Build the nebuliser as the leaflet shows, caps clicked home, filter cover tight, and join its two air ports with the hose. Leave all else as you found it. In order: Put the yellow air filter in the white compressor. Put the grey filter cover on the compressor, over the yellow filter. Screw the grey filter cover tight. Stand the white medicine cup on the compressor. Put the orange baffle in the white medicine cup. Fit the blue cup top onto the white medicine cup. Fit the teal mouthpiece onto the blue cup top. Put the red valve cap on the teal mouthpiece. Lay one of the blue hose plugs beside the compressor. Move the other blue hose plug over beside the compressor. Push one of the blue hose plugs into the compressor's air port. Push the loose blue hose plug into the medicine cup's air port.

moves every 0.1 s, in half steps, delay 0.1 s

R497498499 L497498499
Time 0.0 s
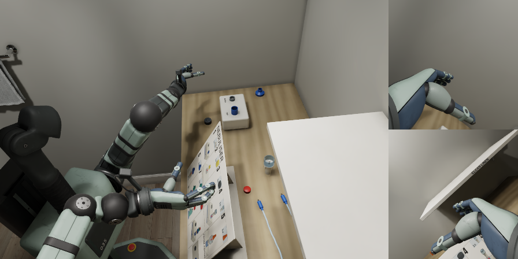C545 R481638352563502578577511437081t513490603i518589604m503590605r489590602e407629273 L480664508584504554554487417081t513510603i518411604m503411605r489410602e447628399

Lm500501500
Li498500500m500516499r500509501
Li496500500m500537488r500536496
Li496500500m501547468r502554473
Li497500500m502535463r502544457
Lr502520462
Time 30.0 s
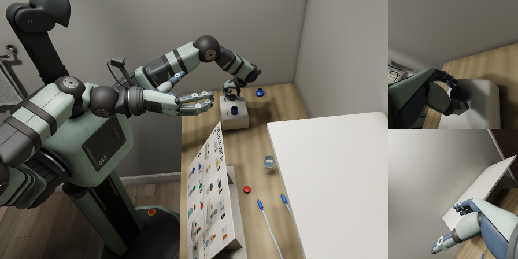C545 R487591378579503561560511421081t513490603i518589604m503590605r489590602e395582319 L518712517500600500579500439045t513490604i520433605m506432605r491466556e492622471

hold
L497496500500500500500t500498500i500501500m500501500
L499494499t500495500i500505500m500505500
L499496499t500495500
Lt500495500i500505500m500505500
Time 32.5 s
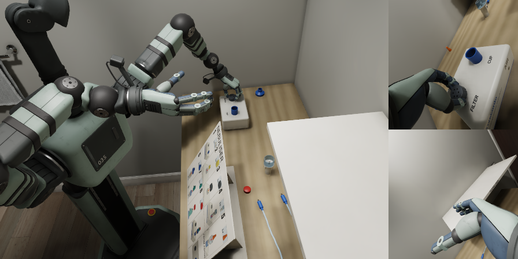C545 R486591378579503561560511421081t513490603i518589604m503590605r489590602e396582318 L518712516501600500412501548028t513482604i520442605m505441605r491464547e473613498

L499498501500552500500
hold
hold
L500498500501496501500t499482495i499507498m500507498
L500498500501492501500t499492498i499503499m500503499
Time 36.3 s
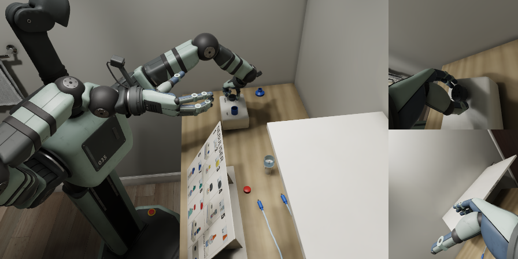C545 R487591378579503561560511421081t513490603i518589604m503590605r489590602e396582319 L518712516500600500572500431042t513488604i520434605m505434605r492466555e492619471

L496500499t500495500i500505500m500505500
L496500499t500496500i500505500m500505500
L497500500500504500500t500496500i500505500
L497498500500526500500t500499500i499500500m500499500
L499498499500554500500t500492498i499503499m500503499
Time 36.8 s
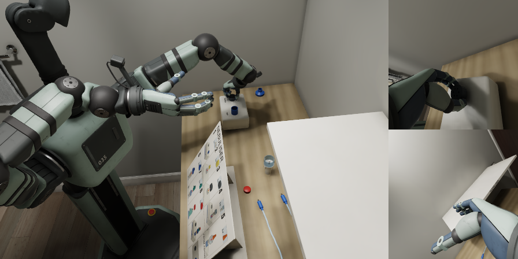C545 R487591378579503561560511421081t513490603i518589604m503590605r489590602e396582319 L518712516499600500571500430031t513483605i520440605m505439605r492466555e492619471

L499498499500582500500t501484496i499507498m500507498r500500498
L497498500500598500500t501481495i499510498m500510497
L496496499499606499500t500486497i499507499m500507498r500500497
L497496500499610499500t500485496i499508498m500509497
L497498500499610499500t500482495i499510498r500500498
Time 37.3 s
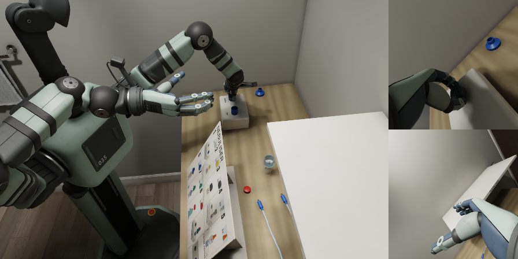C545 R487591378579502561560511421081t513490603i518589604m503590605r489590602e396582319 L518712516499600500507500400028t514481604i520440605m505440605r492466553e487607472

L497498500499610499500t500480495i499511498m500511497r500500498
L497498500499608499500t500479494r500500498
L497498500500608500500r500500498
L497498500500608500500i499511497r500499498
L497498500499610499500
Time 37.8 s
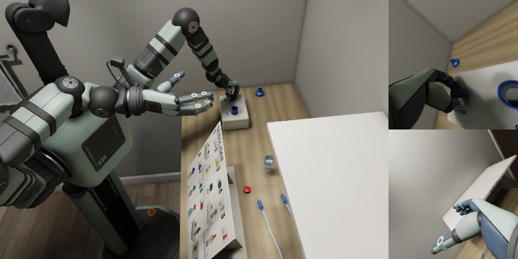C545 R487591378579503561560511421081t513490603i518589604m503590605r489590602e396582319 L518712516499600500416500447028t513481604i520441605m505440605r492466550e476601485

L500498500499610499500
L500498500499612499500m499511496r500499498
L500498500499610499500
L500498500500608500500
L500498500500594500500
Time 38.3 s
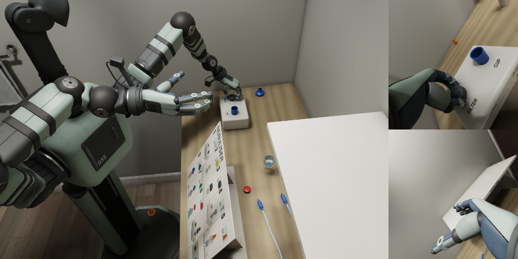C545 R486591378579503561560511421081t513490603i518589604m503590605r489590602e396582319 L518712516500600500405500531027t513481604i520442605m505441605r491464547e473610496

L499498501500572500500
L499498501500542500500
L500498500500516500500
hold
hold
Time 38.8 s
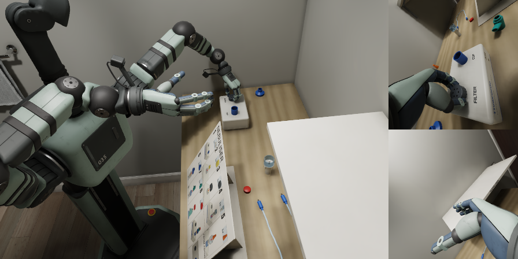C545 R487591378579503561560511421081t513490603i518589604m503590605r489590602e396582318 L518713516501600500435501576027t514481604i520442605m505441605r491464547e472621503

L500498500500496500500t500483496i499507499m500507498
L500498500500492500500t500494499i500502499m500503499
L500496500500490500500t500501500i500499500m500499500
L500498500501488501500
L497498500501476501500i500499500m500499500e497480494
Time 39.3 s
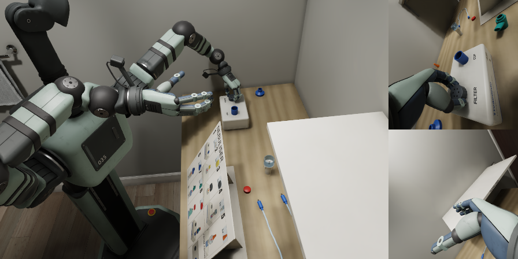C545 R487591378579503561560511421081t513490603i518589604m503590605r489590602e396582319 L518712516501600500431501572031t514484605i521440605m505440605r491464547e473619502

L497498500500460500500t500500499i500499500m500499500
L499496499500434500500t500502500i500497500m500497500
L496498499500410500500t500506500i500494500m500494500r500501502
L496498499503398500500t500507500i499493500m500494500r500501504
L496498499503396500500t500505500r500500505
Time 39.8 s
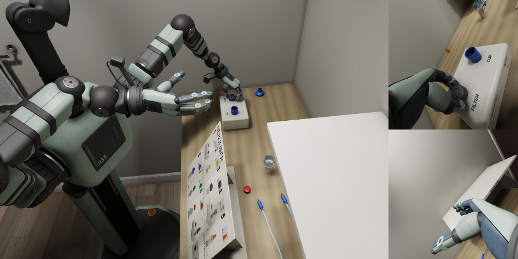C545 R487591378579503561560511421081t513490603i518589604m503590605r489590602e396582318 L518713516500600499403500525039t513488605i521436605m505435605r492465548e473608495

L497496497503396500500t500501500r500501505
L497498500500396500500r500501504
L497498500500396500500m501499500r500501503e521478447
L497496503503396500500r500500502
L499494501503396500500
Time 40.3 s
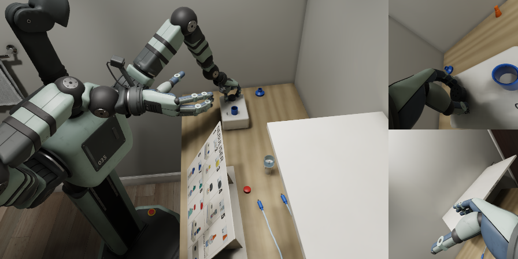C545 R487591378579503561560511421081t513490603i518589604m503590605r489590602e396582319 L518713516500600499417499444045t513490604i520432605m505432605r492466554e476600484

L499496501503396500500
L499498501503394500500
L497498503503394500500
L496496501501394499500
L496496501500396500500
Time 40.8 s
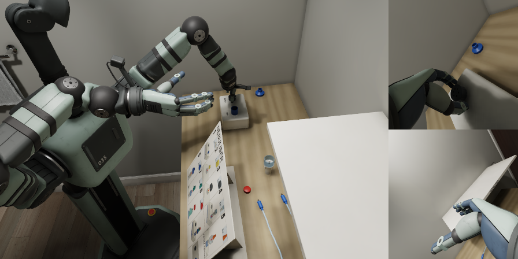C545 R487591378579503561560511421081t513490603i518589604m503590605r489590602e396582319 L518712516499600500505500400045t513490604i520432605m506432605r492466555e487608472

L496498501500396500500
L496498499500398500500
L497498497500412500500
L497498497500432500500
L496498499500462500500
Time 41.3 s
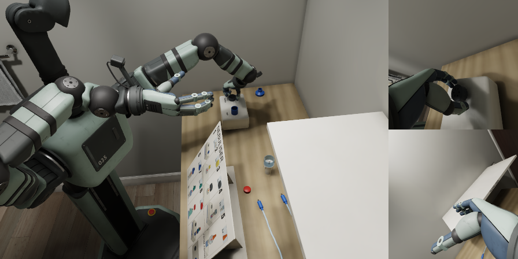C545 R487591378579503561560511421081t513490603i518589604m503590605r489590602e396582319 L518712516500600500576500435045t513490604i520432605m506432605r492466555e492621471

hold
hold
hold
Lt500498500i500502500m500502500
L497500500t500495500i500505500m500505500
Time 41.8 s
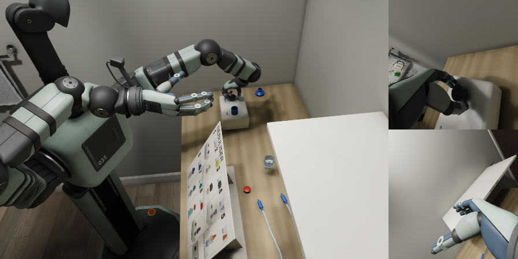C545 R486591378579502561560511421081t513490603i518589604m503590605r489590602e395582319 L518712516500600500586500449045t513490604i520432605m506432605r492466555e493625471

hold
L497500500t500495500i500505500m500505500
Lt499496500i500505500m500505500
L499498499500504500500t499496500i500505500m500505500
L499498499500528500500t500496500i500505500m500505500
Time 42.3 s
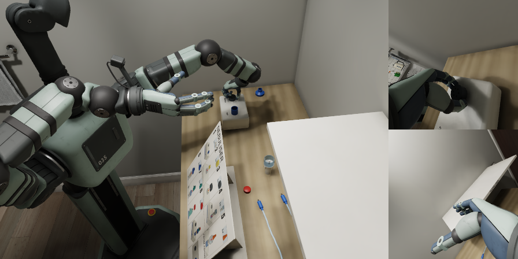C545 R487591378579503561560511421081t513490603i518589604m503590605r489590602e396582319 L518712516499600500586500448032t513484605i520439605m506439605r492466555e493625471

L499498499500556500500i500502500m500501500
L499498499499584499500t501488497i499505498m499505498r500500499
L499498499499604499500t502480494i499509497m499509496r500500497
L499498499500614500500t502478493i499511497m500510496
L497498500500616500500t501479494i499512498m500511497
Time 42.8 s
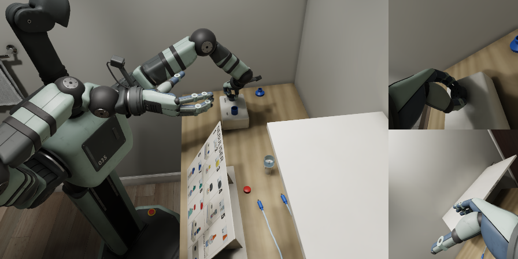C545 R487591378579503561560511421081t513490603i518589604m503590605r489590602e396582319 L518713516499600500535500406028t514481604i520440605m505441605r492466553e488610473

L497496500499616499500m500511497r500500498
L499498499499614499500r500500498
L499498499499612499500r500500498
L499498499499612499500t500481495i499510497m500509497r500500498
L499500499499610499500t500480494i499511497m500510496r500499498
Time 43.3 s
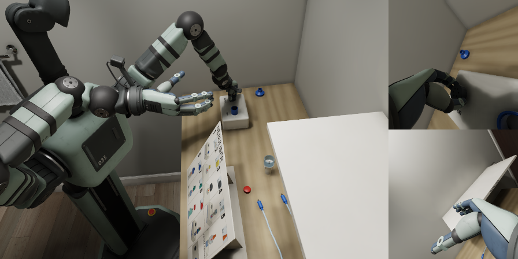C545 R487591378579503561560511421081t513490603i518589604m503590605r489590602e396582319 L518713516499600500438500421028t513481604i520441605m505441605r492466550e477600482

L499498499499610499500t500478494r500499498
L499498499499612499500i498511497r500499498
L500498500499614499500e505550540
L499498499500602500500
L499498499500584500500
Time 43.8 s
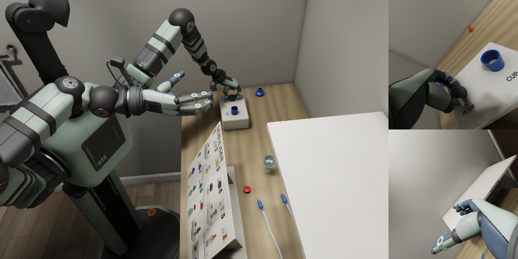C545 R486590378579502561560511421081t513490603i518589604m503590605r489590602e396582319 L518713516500600500400500508027t515481605i520441605m505442605r492465547e475608493

L499498499500552500500
L497498497500524500500t496478493m501509497r500499499
L497498497500506500500
Lt494478493
Lt495482495i499510498m501507498
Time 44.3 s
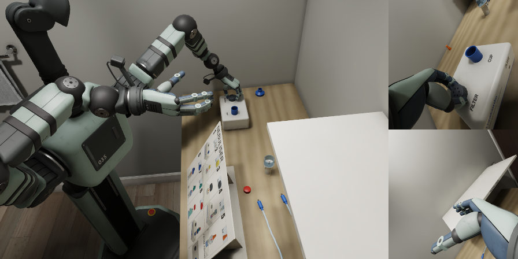C545 R487591378579503561560511421081t513490603i518589604m503590605r489590602e396582318 L518713516500600501408500538027t517481605i519441605m505442604r492464547e474612496

Lt498492498i500504499m500503499
Lt501500500i500499500m499500500
Lt501500500m500499500
Lt500501500i500499500
Li500499500m501499500
Lt499502500i500498500m500498500
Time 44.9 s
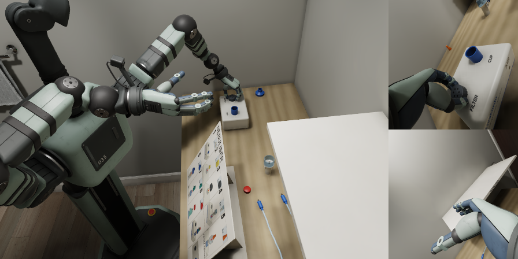C545 R487591378579503561560511421081t513490603i518589604m503590605r489590602e396582318 L518713516500600500408500538032t517484605i519439605m505440605r492464546e474612496

Lt499506500i500494500m500494500r500501502
Lt497510500i500491500m500489500r500502505
Lt497510500i500489500m501488500r500502506
Lt497510500i500489500m501489500r500501505
Lt498507500i500492500m501492500r500500504
Lm500495500r500500503
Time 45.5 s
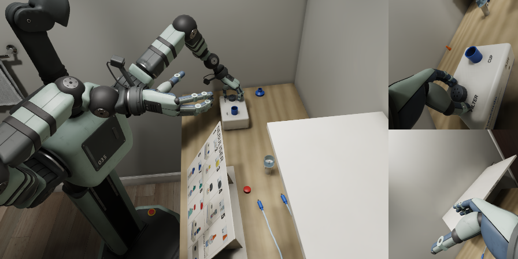C545 R487591378579503561560511421081t513490603i518589604m503590605r489590602e396582319 L518713516500600500408500538056t514495605i519426605m505427605r492466552e474612496

hold
hold
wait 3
L499494499
L500468492497498500500
L503436480494496500500
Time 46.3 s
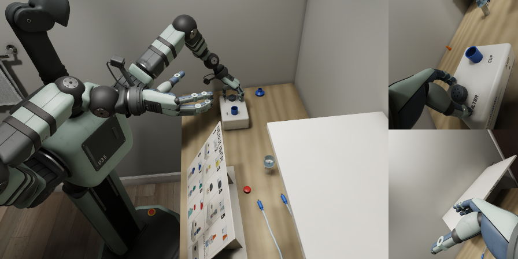C545 R487591378579503561560511421081t513490603i518589604m503590605r489590602e396582319 L518711516500600499407500538065t513499605i520422605m505422605r492466555e474611495

L511420451484492501500
L518426421473486501500
L524440401466482502500
L527454396463480505500
L530470390460478505500
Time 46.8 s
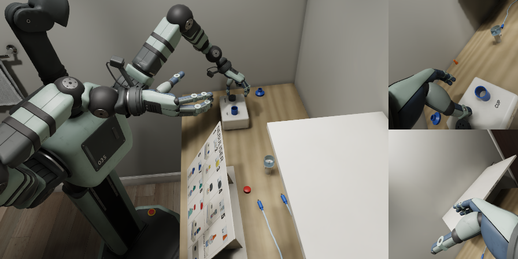C545 R487591378579502561560511421081t513490603i518589604m503590605r489590602e396582319 L523695498500598480404505527065t513499605i520422605m505422605r492466555e473600488

L530484387460478505500e515496472
L530496385462478504500e522506476
L529506386462478504500e520514489
L529514383460478502500
L527522387460480502500
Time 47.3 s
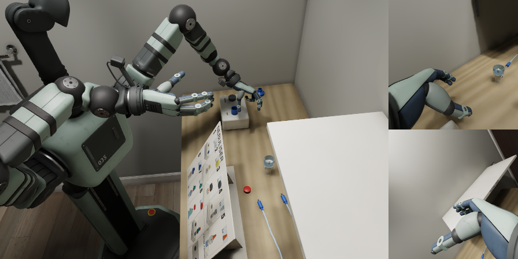C545 R487591378579503561560511421081t513490603i518589604m503590605r489590602e396582319 L533693464504583444400507503065t513499605i520422605m505422605r492466555e476599483

L526534392462480504500
L524548396465480504500e528574526
L523556403467482504500
L521556410472484502500
L515546430479488501500
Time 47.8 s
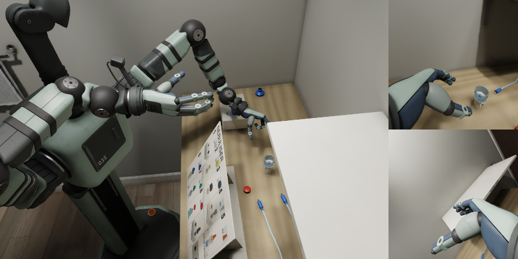C545 R487591378579503561560511421081t513490603i518589604m503590605r489590602e396582319 L540705437513562423401501485065t513499605i520422605m505422605r492466555e484618487

L509534446487492501500
L503516469494496500500
hold
L497498497
hold
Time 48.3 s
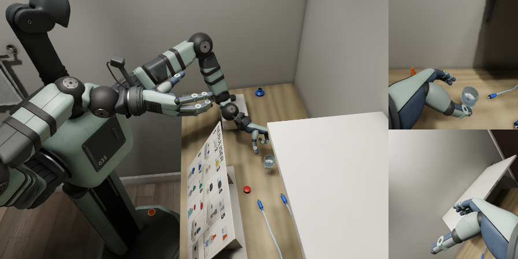C545 R487591378579502561560511421081t513490603i518589604m503590605r489590602e396582319 L542710430515557420402500481065t513499605i520422605m505422605r492466555e487625486

Li500501500m500501500
L499506487t500497500i500504500m500505500
L500516472t500496500i500505500
L502520465i500505500m500505500
L502520468t499496500i500505500m500505500
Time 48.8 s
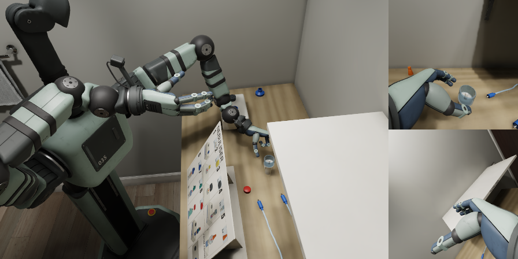C545 R487591378579503561560511421081t513490603i518589604m503590605r489590602e396582319 L542713426515557420402500481058t513497605i519426605m505426605r492466555e488627484

L500516475t499496500i500505500m500505500
L500512480i500505500m500505500
L499504487t500497500i500505500m500505500
L499500496t500496500i500505500m500505500
Li500505500m500505500
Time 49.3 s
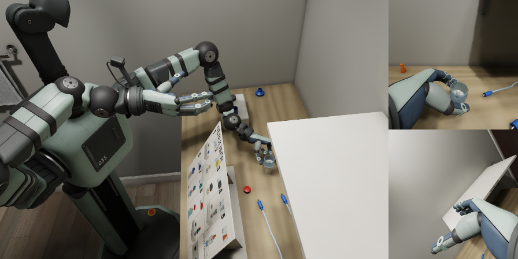C545 R487591378579503561560511421081t513490603i518589604m503590605r489590602e396582319 L543716421515557420402500481044t512491605i519434605m505434605r492466555e492631479

Lt500496500i500505500m500505500
Lt500496500i500505500m500505500
Lt500496500i500505500m500505500
Lt500499500i500501500m500501500
Lt501492499i500503499m500503499r500500499
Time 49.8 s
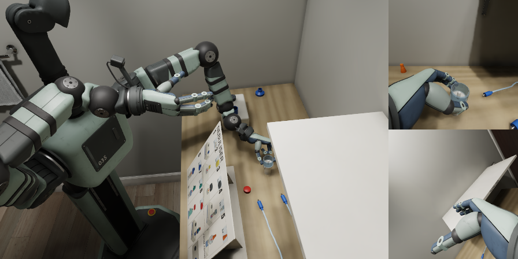C545 R487591378579503561560511421081t513490603i518589604m503590605r489590602e396582319 L543716421515557420402500481037t512489605i520440606m505440605r492466555e492631479

L496496501t501484498i500506499m500505498r500500497
L497476517499498499500t501481496i499508498m500508497
L495452541497496494500
L492450575494494491500t501482496i499510497m500510497r500500498
L488466603492492491500i499510498r500500498
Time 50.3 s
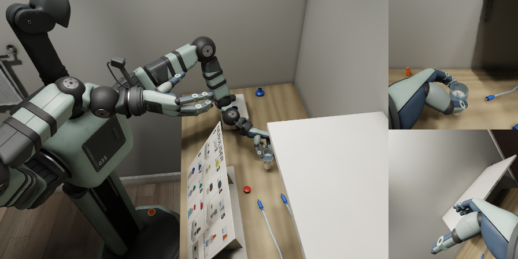C545 R487591378579502561560511421081t513490603i518589604m503590605r489590602e396582319 L543709429519556419402502478034t512487604i520440605m505440605r492466552e487627487

L487470616r500500498
L482460614497498500500
L478442601501506507500r500500498
L473424593504512516500
L469414589507514519500
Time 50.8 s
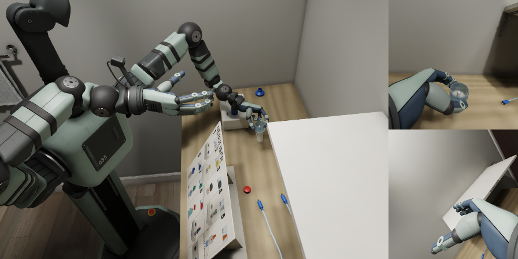C545 R487591378579503561560511421081t513490603i518589604m503590605r489590602e396582319 L538697457516555418402499480034t512487604i520441605m506440605r492466549e477614494

L463416588507514519500t502481497r500499498
L453436595505510511500e479456490
L445462601504504501500e480488514
L440490599502498493500e477516539
L439508592499494487500r500499499
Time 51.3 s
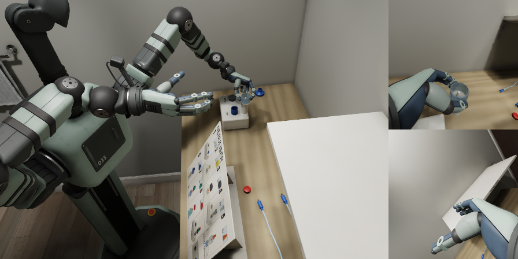C545 R487591378579502561560511421081t513490603i518589604m503590605r489590602e396582319 L526684482507559420401493486034t513487605i520441605m506440605r492465547e470604495

L451520570497492486500
L468524545499494490500
L484518521
hold
hold
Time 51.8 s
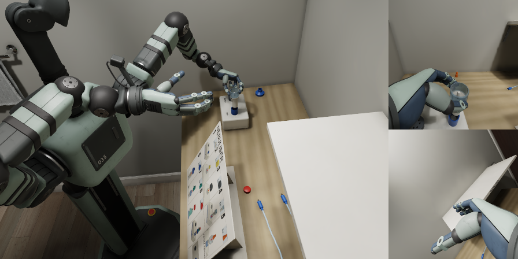C545 R487591378579503561560511421081t513490603i518589604m503590605r489590602e396582318 L519688493515558420402500482034t513487605i520441605m506440605r492464546e467611503

hold
L494506503501500501500
L493512507504500501500
L494516506
L497516500
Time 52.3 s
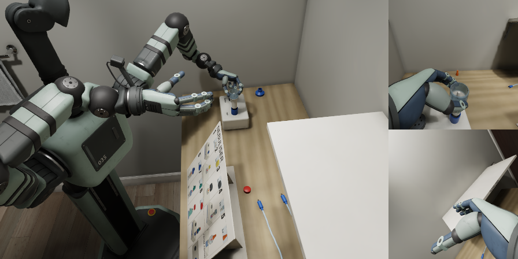C545 R487591378579503561560511421081t513490603i518589604m503590605r489590602e396582319 L518691494514559421402499482034t513487605i520441605m506440605r492464546e467613503

L497518497
L496520499
L497522500
L497522500
L497522500
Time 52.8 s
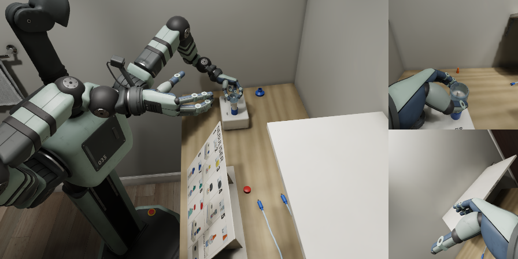C545 R487591378579503561560511421081t513490603i518589604m503590605r489590602e396582319 L518696494514559421402499482034t513487605i520441605m506440605r492464546e467617505

L496520499
L496512499
hold
hold
Lt500486498i499507499m499507499
Lt500495500i500502500m500502500
